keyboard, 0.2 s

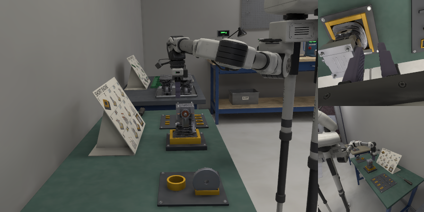R 73 264 1296, -1 100 0, 4 0 100, 24. Base. Camera 1290, -1 23 97, 100 4 0

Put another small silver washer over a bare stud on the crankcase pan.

> d3 f22 w40
